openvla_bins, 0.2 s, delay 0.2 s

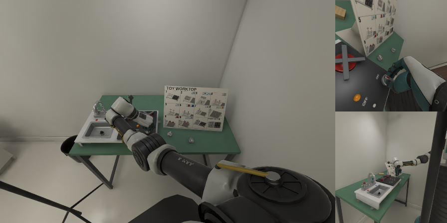R -119 101 782, 0 72 70, 100 0 1, 8, tips 15 34 124, 24 57 125, 6 57 125, -10 42 56, -22 42 51. Base. Head -30 44. Camera 1551, 0 -72 -70

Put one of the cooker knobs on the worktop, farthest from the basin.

129 132 132 128 132 133 0 128 128 128 128 128 128 128 128 128 128 128 128 128 128 128 128 128 128 128 128
